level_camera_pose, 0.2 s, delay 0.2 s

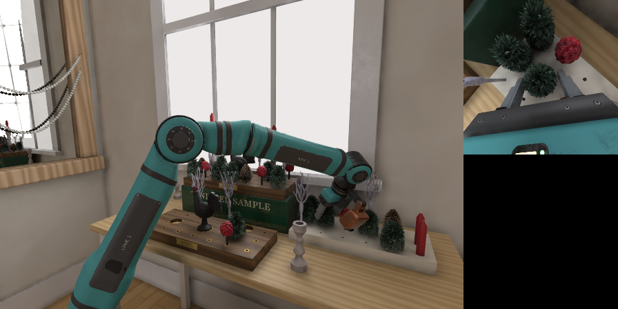R 341 361 889, -20 87 46, 92 0 39, 65. Camera 445, 0 15 99, 100 2 0
R585590472480587546592500539065

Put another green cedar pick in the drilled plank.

R585590472481587546592500539052
